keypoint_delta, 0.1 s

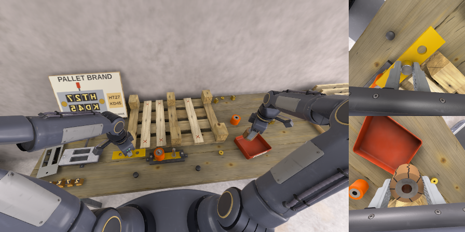R 392 572 378, -1 100 0, -53 0 -85, 54. L -218 587 279, 0 100 0, -69 0 72, 20. Base. Camera 1521, 0 76 65, 100 0 0

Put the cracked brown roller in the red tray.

R548512507496500491506500508 L500499500514500486487500514 B500500500
